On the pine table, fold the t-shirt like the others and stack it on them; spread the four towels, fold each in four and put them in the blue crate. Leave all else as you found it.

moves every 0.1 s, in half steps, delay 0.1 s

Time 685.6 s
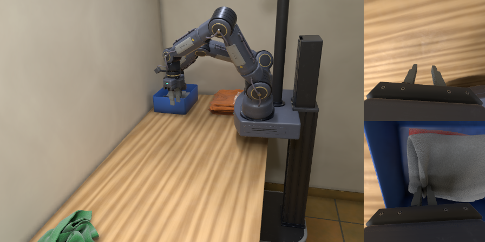C525 R486692732500600500523500597012e521593676 L484646609500600500555500583037e537549565

R503500509
R503500509
R505500508
R505498508
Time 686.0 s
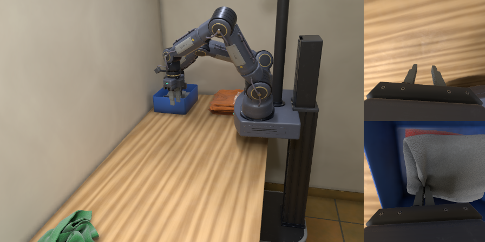C525 R486693734500600500523500597004e521593677 L484646609500600500555500583037e537549565

hold
hold
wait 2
R501500498
R500500493500502500500
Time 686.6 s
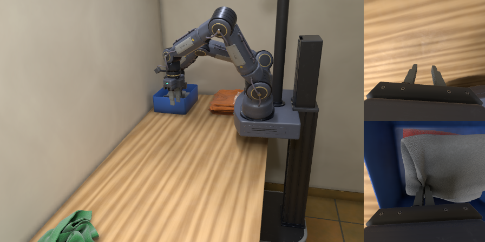C525 R486692735500600500523500597004e521593677 L484646609500600500555500583037e537549565

R498500489500504500500
R497498486500506500500
R498498484499506502500
R497498482499508502500
